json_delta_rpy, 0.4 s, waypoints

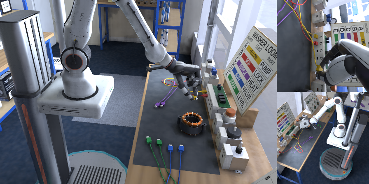R 604 88 962, 47 -37 -80, 66 75 5, 4, tips 22 49 176, 23 84 178, 9 64 89, -15 61 80, -31 59 72. Base. Camera 434 -894 1555, -9 85 -52, 99 12 3

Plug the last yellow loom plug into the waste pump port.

{"arm": {"position": {"x": 32.6, "y": -51.8, "z": 7.7}, "rotation": {"roll": 3.0, "pitch": -0.4, "yaw": 26.2}, "grip": 0.00, "thumb": {"thumb_x": 3.0, "thumb_y": 25.8, "thumb_z": -9.0}, "index": {"index_x": 3.9, "index_y": -24.7, "index_z": -9.9}, "middle": {"middle_x": -0.1, "middle_y": 0.0, "middle_z": 0.0}, "ring": {"ring_x": -0.3, "ring_y": -0.1, "ring_z": 0.1}, "little": {"little_x": 1.0, "little_y": -0.4, "little_z": -0.1}}, "base": {"forward": 0.0, "left": 0.1, "turn_left": 0.0}}
